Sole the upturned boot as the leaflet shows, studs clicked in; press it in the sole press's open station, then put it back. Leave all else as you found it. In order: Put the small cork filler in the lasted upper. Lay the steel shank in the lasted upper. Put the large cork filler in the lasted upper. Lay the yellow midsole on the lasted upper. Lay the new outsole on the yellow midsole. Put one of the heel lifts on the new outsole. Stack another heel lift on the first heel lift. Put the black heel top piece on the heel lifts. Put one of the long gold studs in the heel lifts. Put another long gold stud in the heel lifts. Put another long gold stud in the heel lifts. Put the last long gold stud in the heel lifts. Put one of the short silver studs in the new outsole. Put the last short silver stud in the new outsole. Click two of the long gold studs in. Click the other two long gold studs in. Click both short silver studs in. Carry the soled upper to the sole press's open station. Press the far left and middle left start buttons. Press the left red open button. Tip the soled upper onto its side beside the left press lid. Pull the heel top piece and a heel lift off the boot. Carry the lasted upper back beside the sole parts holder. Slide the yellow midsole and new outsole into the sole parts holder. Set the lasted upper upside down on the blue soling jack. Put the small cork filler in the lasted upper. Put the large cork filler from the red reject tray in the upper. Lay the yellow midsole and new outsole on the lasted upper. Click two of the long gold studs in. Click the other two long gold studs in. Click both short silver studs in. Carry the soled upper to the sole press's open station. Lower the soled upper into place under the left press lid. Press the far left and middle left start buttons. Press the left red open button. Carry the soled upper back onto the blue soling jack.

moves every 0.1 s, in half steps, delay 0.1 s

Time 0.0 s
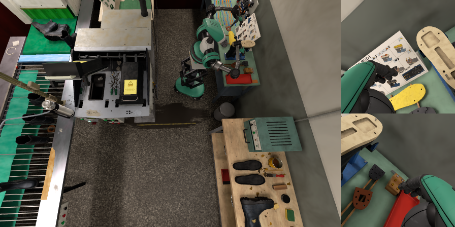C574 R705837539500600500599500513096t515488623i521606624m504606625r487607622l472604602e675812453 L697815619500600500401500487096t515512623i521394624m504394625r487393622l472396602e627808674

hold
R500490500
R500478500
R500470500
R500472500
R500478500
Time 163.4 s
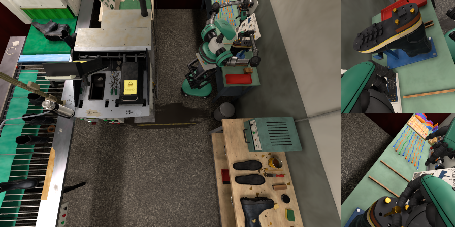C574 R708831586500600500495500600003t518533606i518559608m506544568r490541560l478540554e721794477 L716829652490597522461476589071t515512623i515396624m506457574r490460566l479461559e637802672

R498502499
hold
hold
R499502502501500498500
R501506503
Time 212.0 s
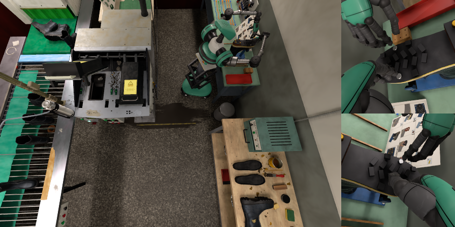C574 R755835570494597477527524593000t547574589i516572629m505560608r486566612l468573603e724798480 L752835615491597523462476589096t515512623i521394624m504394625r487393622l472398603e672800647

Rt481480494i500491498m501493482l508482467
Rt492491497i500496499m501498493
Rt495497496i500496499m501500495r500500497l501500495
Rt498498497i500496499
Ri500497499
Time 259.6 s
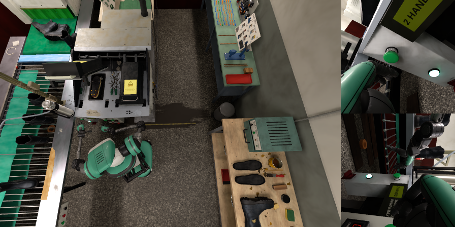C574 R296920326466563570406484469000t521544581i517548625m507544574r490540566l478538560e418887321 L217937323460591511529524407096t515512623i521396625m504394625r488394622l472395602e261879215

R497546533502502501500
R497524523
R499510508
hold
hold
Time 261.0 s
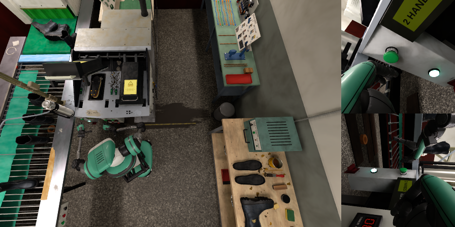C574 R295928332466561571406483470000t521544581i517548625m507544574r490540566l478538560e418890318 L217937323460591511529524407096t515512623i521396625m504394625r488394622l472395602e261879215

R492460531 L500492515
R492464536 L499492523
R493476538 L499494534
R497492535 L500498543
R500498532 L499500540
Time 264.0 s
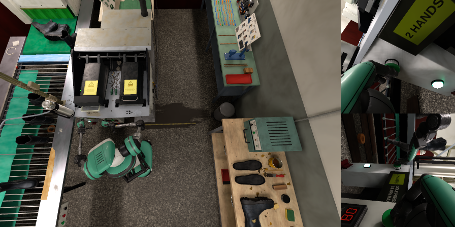C574 R293921341465562570407483469000t521544580i517546624m507544574r490540566l478538560e417884323 L217936333460591510529523407096t515512623i521395625m504393625r488394622l472395602e264879227

Li500488495m501497499
hold
Ri498506501
Ri498506501 Li500487494
R503500520i498507501 L500498504
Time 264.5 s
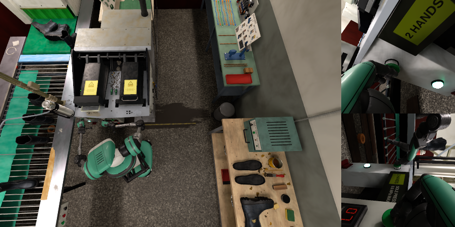C574 R293921341465562570407483469000t521544580i517546624m507544574r490540566l478538560e417884323 L217936333460591510529523407096t515512623i521395624m504393625r488393622l472395602e264879227

R503500503 L499492480500500500500e486492471
R503500482i498508502 L497486449e475488438
R501508464i498508502 L495480416m501500500e470482408
R502518458i498508501 L493480392i501500500m499503501e472474392
R501528455i499500500 L490466389497502501500i500506503e471454389
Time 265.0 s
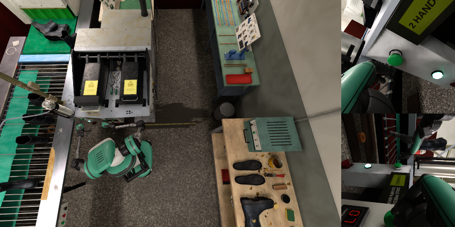C574 R294922338467562571406483470000t521544580i517551625m507544574r490540566l478538560e417886322 L217934322460591510529523407096t515512623i521386621m505390624r488393622l472395602e260877216

R502530462i500497499 L491454393496508500500i500507503
R502522479 L491438404493516502500i500505502
L492422413490524503500m500501500
Ri500501500 L494412418488528504500
L493410420488528504500
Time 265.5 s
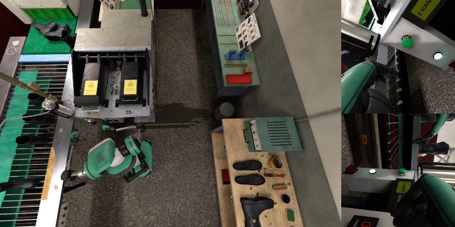C574 R294927331466561571406483470000t521544580i517546624m507544574r490540566l478538560e417890318 L215920296459591510517518403096t515512623i521394624m504393625r488394622l472395602e254860190

L492410422488528502500
Ri500502501 L492410422488528502500
Ri500502501 L494410422488530502500
L494408422488530504500
L492410422490528504500
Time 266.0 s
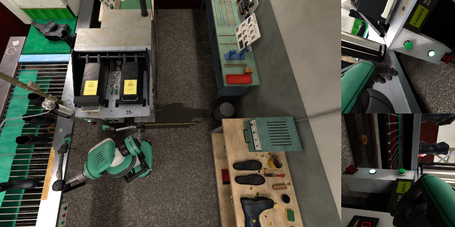C574 R294927331466561571406483470000t521544580i518547624m507544574r490540566l478538560e417890318 L213898276459590511492509401096t515512623i521394624m504394625r488394622l472395602e257837173

L493414426490528503500
L495426438491524501500
L495444453493518502500
L498468473496510500500
L500488489
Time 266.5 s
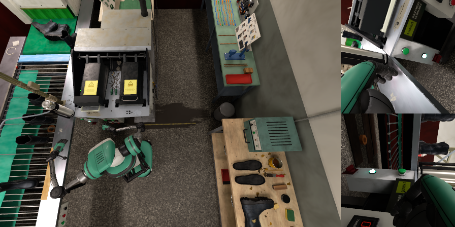C574 R294927331466561571406483470000t521544580i518547624m507544574r490540566l478538560e417890318 L212880261458590513472501404096t515512623i521394624m504394625r488394622l472395602e266825163

hold
hold
hold
hold
hold
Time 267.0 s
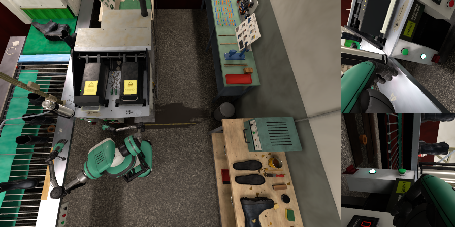C574 R294927331466561571406483470000t521544580i518547624m507544574r490540566l478538560e417890318 L212880260459590513472501404096t515512623i521394624m504394625r488394622l472395602e266824162

hold
hold
hold
hold
hold
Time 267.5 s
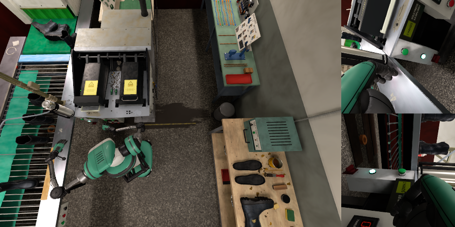C574 R294927331466561571406483470000t521544580i518547624m507544574r490540566l478538560e417890318 L212880260459590513472501404096t515512623i521394624m504394625r488394622l472395602e266824162

hold
hold
hold
hold
hold
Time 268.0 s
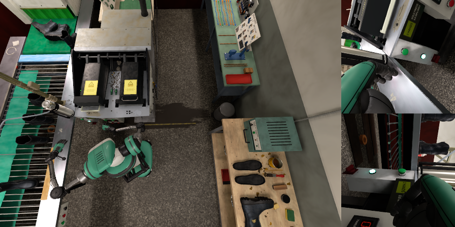C574 R294927331466561571406483470000t521544580i518547624m507544574r490540566l478538560e417890318 L212880260459590513472501404096t515512623i521394624m504394625r488394622l472395602e266824162

hold
hold
hold
hold
hold
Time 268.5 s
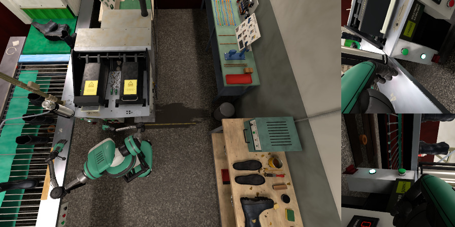C574 R294927331466561571406483470000t521544580i518547624m507544574r490540566l478538560e417890318 L212880260459590513472501404096t515512623i521394624m504394625r488394622l472395602e266824162

hold
hold
hold
hold
hold
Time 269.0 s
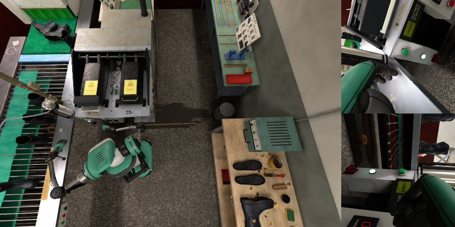C574 R294927331466561571406483470000t521544580i518547624m507544574r490540566l478538560e417890318 L212880260459590513472501404096t515512623i521394624m504394625r488394622l472395602e266824162

hold
hold
hold
hold
hold
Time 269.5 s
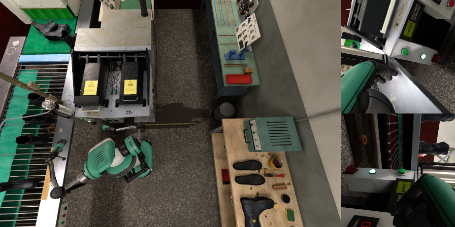C574 R294927331466561571406483470000t521544580i518547624m507544574r490540566l478538560e417890318 L212880260459590513472501404096t515512623i521394624m504394625r488394622l472395602e266824162

hold
hold
hold
hold
hold
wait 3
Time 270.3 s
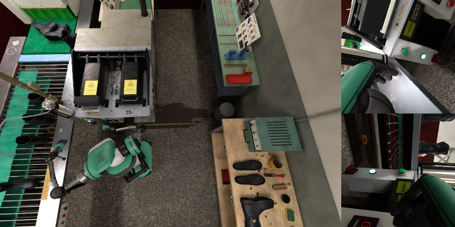C574 R294927331466561571406483470000t521544580i518547624m507544574r490540566l478538560e417890318 L212880260459590513472501404096t515512623i521394624m504394625r488394622l472395602e266824162

hold
hold
hold
hold
hold
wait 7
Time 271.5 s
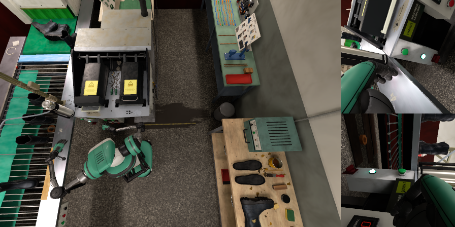C574 R294927331466561571406483470000t521544580i518547624m507544574r490540566l478538560e417890318 L212880260459590513472501404096t515512623i521394624m504394625r488394622l472395602e266824162

R502530501e498504493
R504562501e498516482
R506592502
R505602504
R505610504
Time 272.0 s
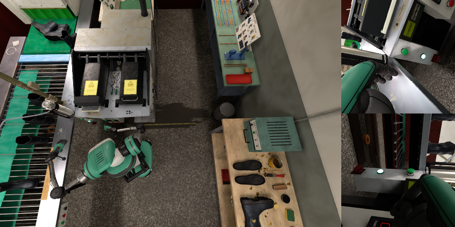C574 R295941332467562571406484470000t521544580i518548624m507544574r490540566l478538560e416893315 L212880260459590513472501404096t515512623i521394624m504394625r488394622l472395602e266824162

R505610504
R505608504
R505600509e469534436
R504578523e468524451
R502550538e468512468
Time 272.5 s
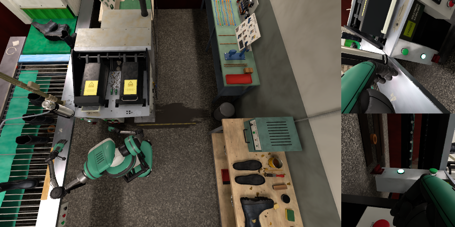C574 R296968334467562571406484470000t521544580i518548624m507544574r490540566l478538560e411903300 L212880260459590513472501404096t515512623i521394624m504394625r488394622l472395602e266824162

R500524543e475504486
R498506542e481498499
R500500539e485496505
R497496533e486494507
R500498526e491496505
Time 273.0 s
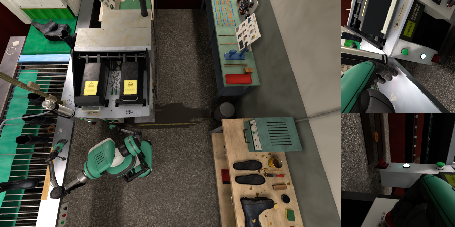C574 R295973343466562570406483469000t521544580i518545624m507544574r490540566l478538560e405904296 L212880260459590513472501404096t515512623i521394624m504394625r488394622l472395602e266824162

Ri499503501
R504498523i499504501
R503498519i498505501
R505496493i499504501
R505496461
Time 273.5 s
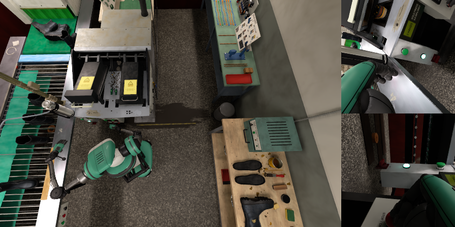C574 R295973342466562571406483470000t521544580i517546624m507544574r490540566l478538560e405904296 L212880260459590513472501404096t515512623i521394624m504394625r488394622l472395602e266824162

R505496429i499504501
R504498409i499503501
R503498417i500502501
R503498432
R503500460
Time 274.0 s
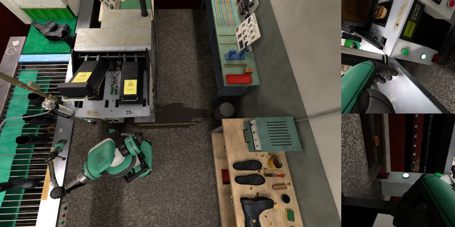C574 R296973325467562571406483470000t521544580i517547624m507544574r490540566l478538560e410907293 L212880260459590513472501404096t515512623i521394624m504394625r488394622l472395602e266824162

hold
hold
hold
hold
hold
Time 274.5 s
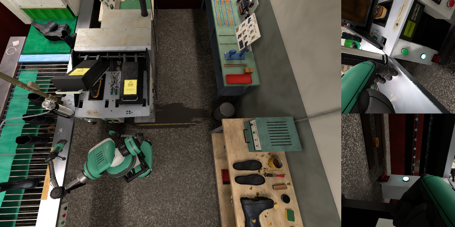C574 R297973322467562571406483470000t521544580i518548625m507544574r490540566l478538560e411907290 L212880260459590513472501404096t515512623i521394624m504394625r488394622l472395602e266824162

R497496501
R496494505497502501500
R493490506497504501500
R492488510495506502500e492494514
R489484511493506502500
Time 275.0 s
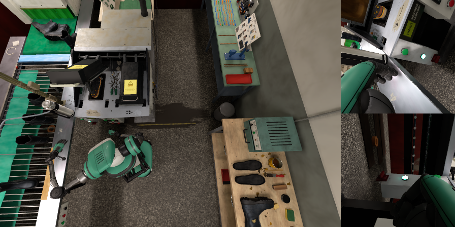C574 R295971323468562571406482472000t521544580i518548625m507544574r490540566l478538560e411907291 L212880260459590513472501404096t515512623i521394624m504394625r488394622l472395602e266824162

R489482513493508502500
R485478511491508501500
R482476512489510500500
R482474512487510499500
R481476510486510499500
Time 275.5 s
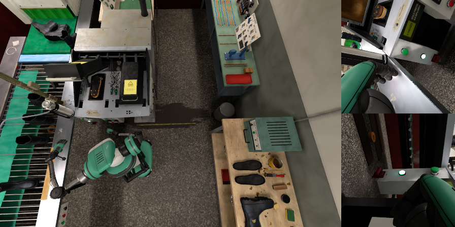C574 R292966326472568568404480481000t521544580i518548625m507544574r490540566l478538560e408905295 L212880260459590513472501404096t515512623i521394624m504394625r488394622l472395602e266824162

R480474507484510498500
R480474503480508496500
R480472496479508494500
R480472492477506493500
R481472482474502490500
